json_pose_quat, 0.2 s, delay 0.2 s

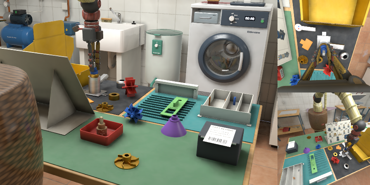R 811 -33 132, 2 0 -100, 99 -10 2, 22. Base. Camera -450 -507 491, 92 19 -34, 21 -98 2
{"arm": {"position": [0.811, -0.033, 0.132], "rotation": [0.007, 0.741, 0.671, 0.006], "gripper": 0.022}, "base": [0.000, 0.000, 0.000]}

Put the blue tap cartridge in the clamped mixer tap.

{"arm": {"position": [0.811, -0.033, 0.122], "rotation": [0.008, 0.741, 0.671, 0.005], "gripper": 0.000}}
